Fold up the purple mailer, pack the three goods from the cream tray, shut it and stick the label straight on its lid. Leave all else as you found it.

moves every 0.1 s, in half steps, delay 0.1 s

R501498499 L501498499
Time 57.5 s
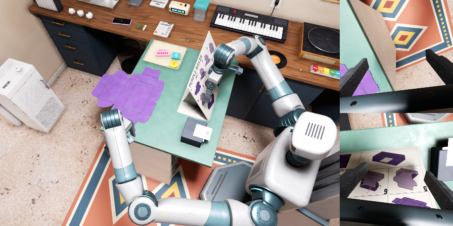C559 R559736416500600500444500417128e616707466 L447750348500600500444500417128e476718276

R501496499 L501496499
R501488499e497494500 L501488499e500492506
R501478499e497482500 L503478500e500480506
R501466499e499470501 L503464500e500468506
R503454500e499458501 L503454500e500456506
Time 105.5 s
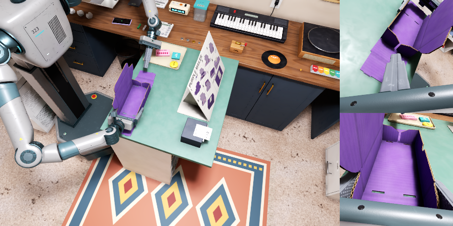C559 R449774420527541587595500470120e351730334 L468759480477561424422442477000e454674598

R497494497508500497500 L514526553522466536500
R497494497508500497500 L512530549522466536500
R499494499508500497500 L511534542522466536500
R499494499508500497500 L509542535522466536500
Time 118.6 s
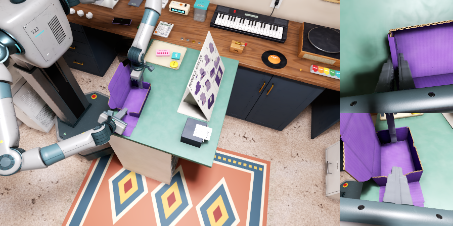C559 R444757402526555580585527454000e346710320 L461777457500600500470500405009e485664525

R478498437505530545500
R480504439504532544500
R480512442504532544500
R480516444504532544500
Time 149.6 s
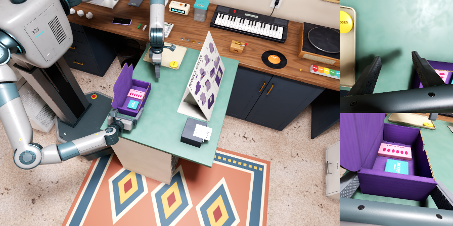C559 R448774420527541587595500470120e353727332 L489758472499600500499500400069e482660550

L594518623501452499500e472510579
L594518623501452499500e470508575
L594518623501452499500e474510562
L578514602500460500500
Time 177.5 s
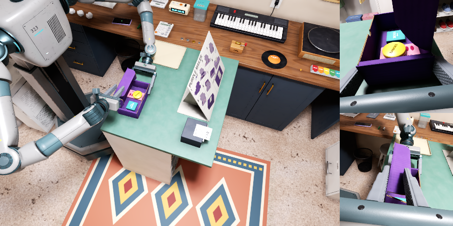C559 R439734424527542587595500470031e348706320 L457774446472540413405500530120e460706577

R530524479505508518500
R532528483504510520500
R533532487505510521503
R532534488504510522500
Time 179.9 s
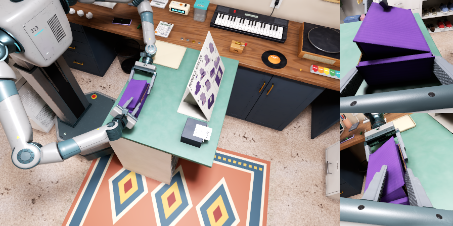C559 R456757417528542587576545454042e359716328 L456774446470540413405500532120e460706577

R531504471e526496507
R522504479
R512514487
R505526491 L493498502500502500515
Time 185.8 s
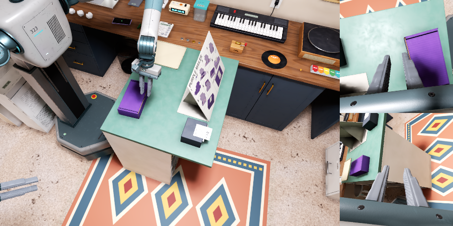C559 R366732304574556537471576442032e267644327 L472730410490597478408500539026e482644508

B499493508
B497488514
B496483520
B496477526
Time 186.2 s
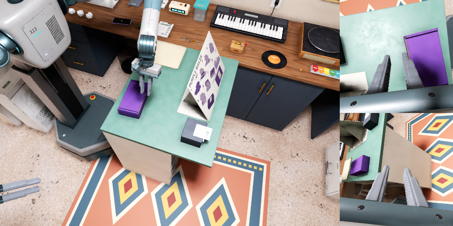C559 R369732302573556539473576441032e268644324 L472730412490597478407499537026e480644509

B496472533
B495467538
B494462544
B493458549
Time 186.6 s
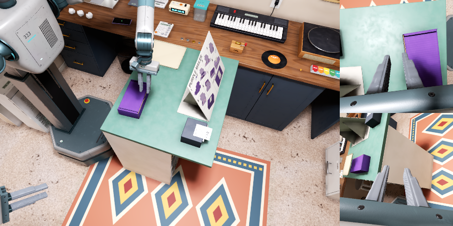C559 R379732296569556546479576439032e276644309 L471730415493597477404499528026e470644513

B493454554
B492450558
B492446562
B492443567
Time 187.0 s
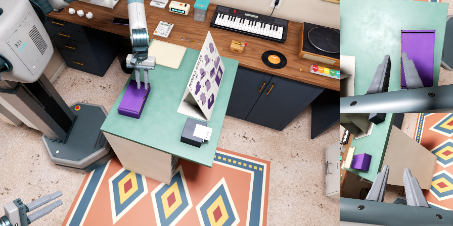C559 R396732289561556556489576436032e291644286 L468730421497597476401500512026e453644517

B492439571
B491436574
B491434576
B491432579
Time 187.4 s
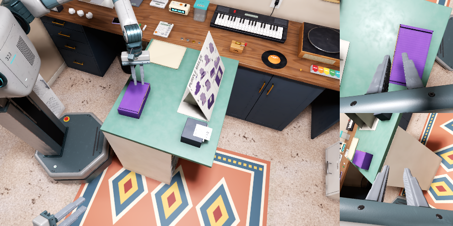C559 R420732283548556568502576435032e317644260 L463730427502597476400499491026e429644518

B491430582
B491429583
L499498501 B491428584
B491427585
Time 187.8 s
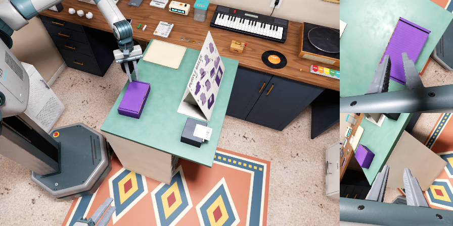C559 R447732283531556577517576438032e353644237 L456730434507597477405500468026e401644514

B491426586
B491426585
B491427584
B491429583
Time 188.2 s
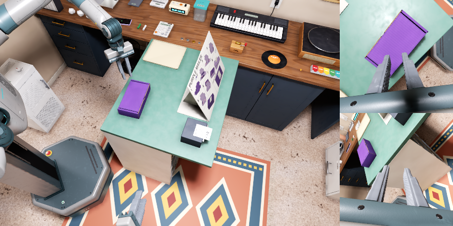C559 R475732290511556582532576444032e395644222 L447730438513597479416500446026e375644503

B491430582
B491431580
B492433577
B492436574
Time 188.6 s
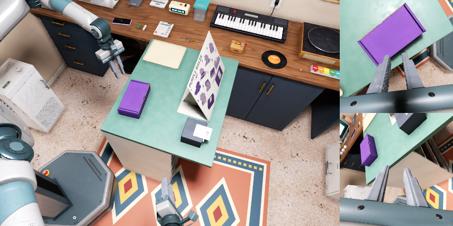C559 R500732303492556582544576453032e438644218 L438730440517597483431500428026e352644487

B492439571
B492442568
B492445564
B492449560
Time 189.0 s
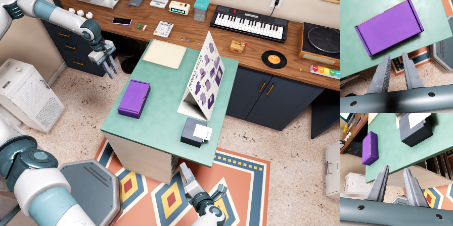C559 R518732318475556579553576462032e475644223 L430730440520597487446500416026e336644468

B493453555
B494457550
B494462545
B494467540
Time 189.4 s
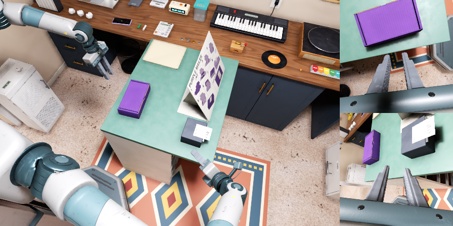C559 R530732333463556574558576471032e503644232 L424730439522597490460500408026e327644452

B495471534
B496476528
B496481522
B497486516
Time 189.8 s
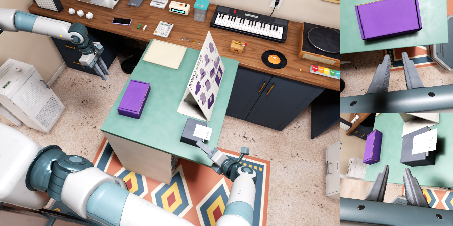C559 R536732342456556570560576477032e520644240 L420730439523597492469500405026e322644440

B498491510
B500495504
B504490500
B510477499
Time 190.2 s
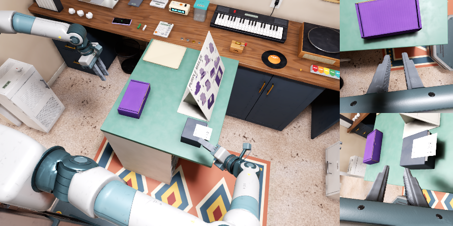C559 R537732344455556569561576478032e525644243 L419730438523597493471500404026e321644437

B515465500
B516463500
B512473500
hold
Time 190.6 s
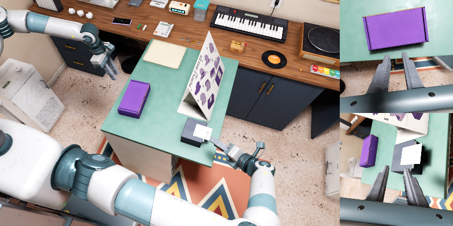C559 R553733345455556569560577478032e538644244 L435731439523597492471499404026e334644437

hold
hold
hold
hold
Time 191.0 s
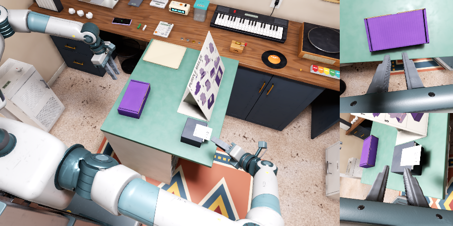C559 R551730345455556569561576478032e541643243 L433730439524597493471500404026e336644438

hold
hold
hold
hold
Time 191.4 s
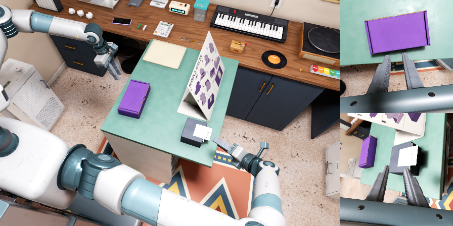C559 R554733345455556569561576478032e541644244 L436730439523597492471499404026e337644438

hold
hold
hold
R508526515503500508500 L499498499
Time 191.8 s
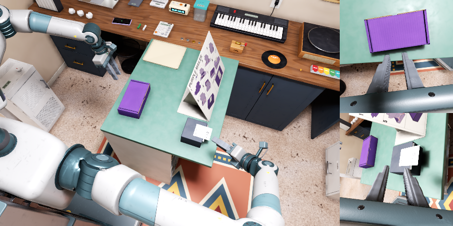C559 R553732345455556569561576478032e541644244 L435730439523597493471500404026e337644438

R516554530507502517500
R522580544508502524500
R527590551510504528500
R528594552510504528500
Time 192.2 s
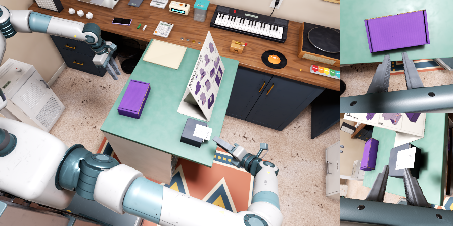C559 R556740350451550571554582480032e545652249 L435730439523597493471500404026e337644438

R527588551511504526500
R518564537508502518500
R508536521505502510500
hold
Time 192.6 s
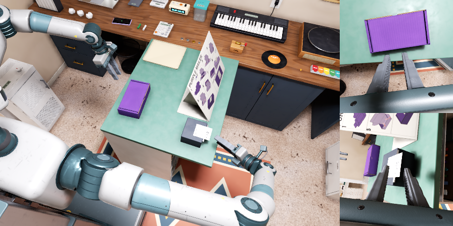C559 R560753357445539574542589484032e549670261 L435730439523597493471500404026e337644438

hold
hold
hold
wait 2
R497496500
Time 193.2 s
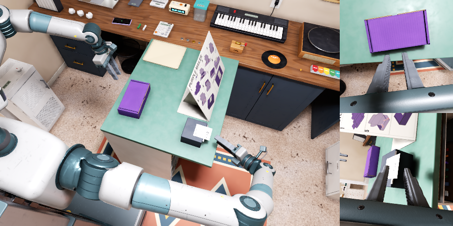C559 R560754358446538575541590484032e550673262 L435730439523597493471499404026e337644438

R499496501
hold
hold
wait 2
R487508515503500511500
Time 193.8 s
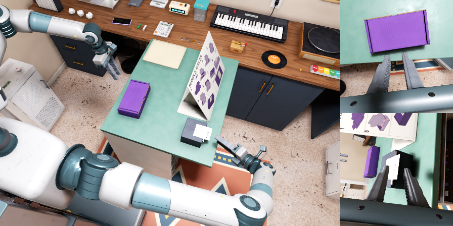C559 R561754358446538575541590484032e550673262 L435730439523597493471499404026e337644438

R476518530508500521500
R465526541510500525500
R464524546508500521500
R464518543
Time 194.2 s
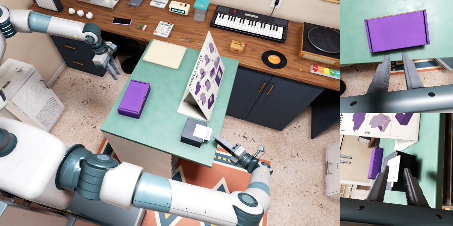C559 R558756361443532576534593487032e550678266 L435730439523597493471500404026e337644438

R467512540
R475508528
hold
R492498506
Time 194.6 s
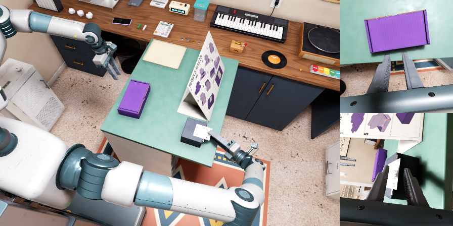C559 R553759368441527576529595489032e550683270 L435730439523597493471500404026e337644438

hold
hold
hold
hold
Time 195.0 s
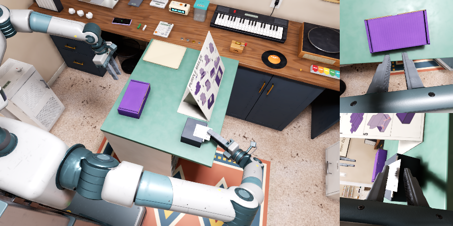C559 R553759369441527576529595489032e550683270 L435730439523597493471500404026e337644438

R499496499500500500468
hold
hold
hold
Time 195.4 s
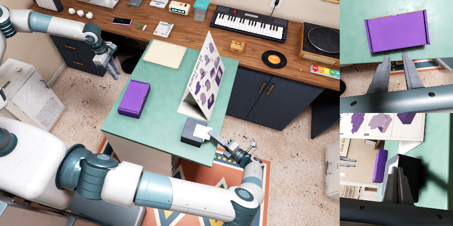C559 R553758369441527576529595488000e550683270 L435730439523597493471500404026e337644438

R497494497501500501500
R496478499503500506500
R493460499503502508500
R492440500
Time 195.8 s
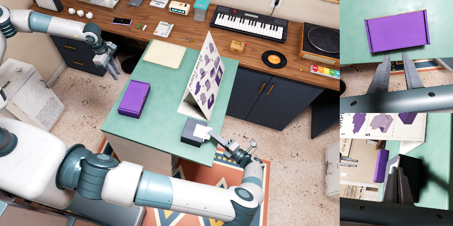C559 R553757369440525576527596490000e550684270 L435730439523597493471499404026e337644438

R489426501500502500500
R492414500498500493500
R492424500498500490500
R494446500
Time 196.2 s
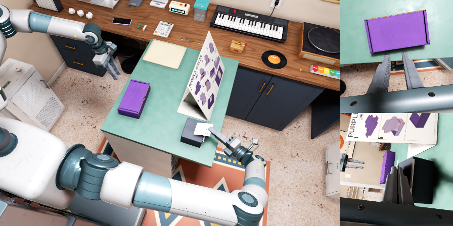C559 R552747369441525577527596489000e550677266 L435730439523597493471500404026e337644438

R496472499498500496500
hold
hold
hold
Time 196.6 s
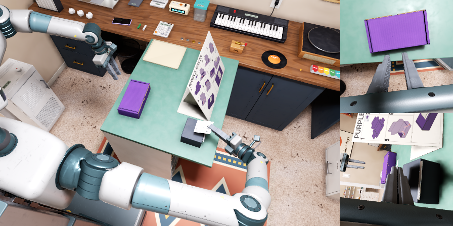C559 R551742369442527577529595489000e550672263 L435730439523597493471499404026e337644438

R459498525500498497500
R420500549498496493500
R386500570498496490500
R375500576497496489500
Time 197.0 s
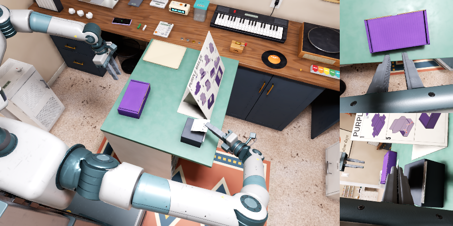C559 R545742374441529576531594488000e550672263 L435730439523597493471500404026e337644438

R371500578497498489500
R372500579497498489500
R372500579497498489500
R371500580497496489500
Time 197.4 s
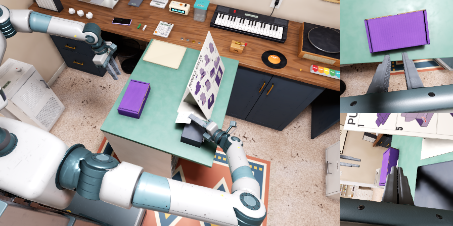C559 R526743386442534574537592487000e550674265 L435730439523597493471499404026e337644438

R371500580497496489500e507536558
R371500580497496489500e508534572
R371500580497498489500
R372500579497498489500 L499500499
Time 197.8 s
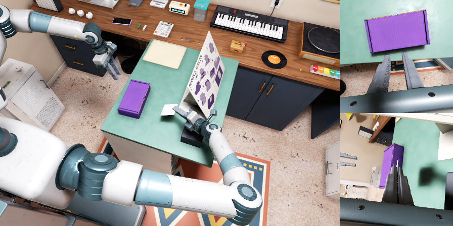C559 R506744399443538572542590486000e551679272 L435730439523597493471500404026e337644438

R381500573498498490500 L503512494
R390498568498498490500 L507526490
R398498562498498490500 L509536487
R404496559498498490500 L512540487
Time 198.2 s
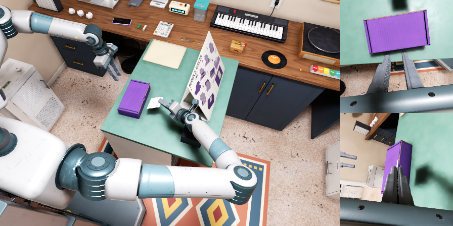C559 R488745410444543571547587485000e553682287 L436732438523597492471499404026e337645438

R407496556498496493500 L512540487
R405498557497496492500 L512542487501498499500
R394500564497496492500 L513548485
R386502570497498489500 L512544487
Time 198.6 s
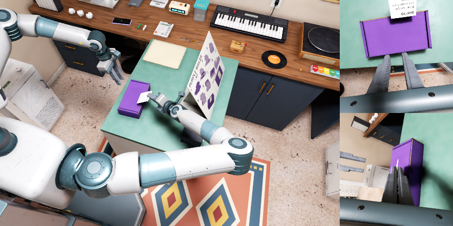C559 R474745420444545569550585485000e552674307 L438739437523597493472500404026e340648438

R381504576496498486500 L508532488
R394504566496498486500
R429502543
hold
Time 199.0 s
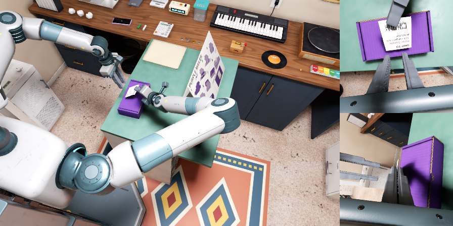C559 R456745431446550568555582484000e544660337 L440744435523597493472500404026e343652438

R488498505
hold
hold
hold
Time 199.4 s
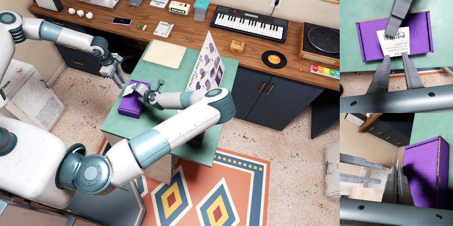C559 R454745433447551568557581484000e540657344 L440744435523597493472500404026e343652438

hold
hold
R496498499 L499498499
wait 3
R497514497
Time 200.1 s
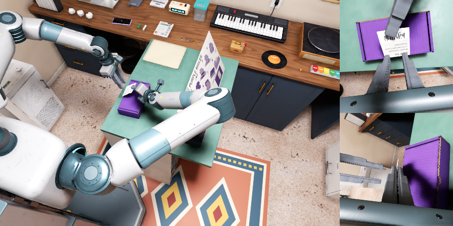C559 R454745433447551568557581484000e539657345 L440744435524597493472500404026e343652438

R499530499 L500500497
R507544495 L510514495
R518548495 L519532493
R525550490 L528546490
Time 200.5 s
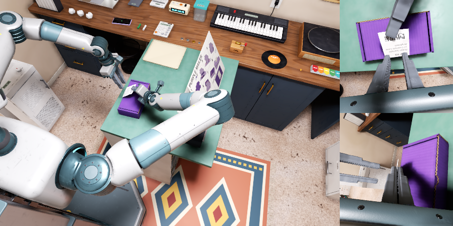C559 R454749433447551568557581484000e540660345 L440744435524597493472500404026e343652438

R528548490 L532554488
R519536490 L530556487e547534496
L525558490e541538496
L518556492
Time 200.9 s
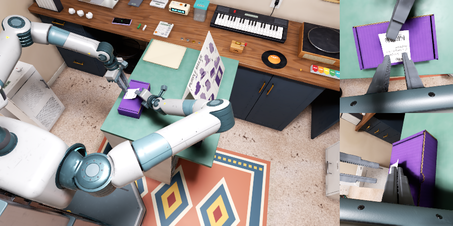C559 R458757432446551568557581484000e542669341 L445752434523597493472500404026e349657438

L512552495
L506546497
L503540497
hold
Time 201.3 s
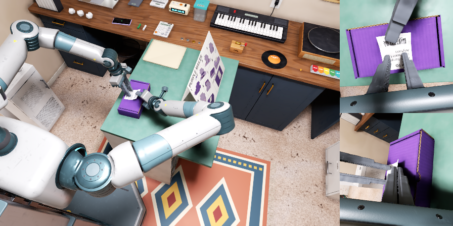C559 R458758432447551568557581484000e542670340 L448761433523597493472500404026e353662438

L499514499
hold
hold
R494492500500500500514
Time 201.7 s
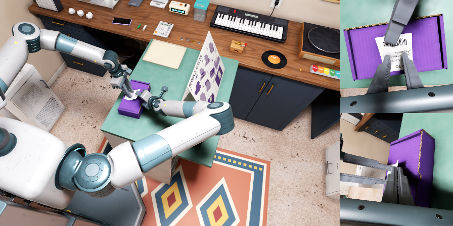C559 R458758432447551568557581484000e542670340 L448763433524597493472500404025e354664438

R492488500
R496484502
R500486500
R512486495
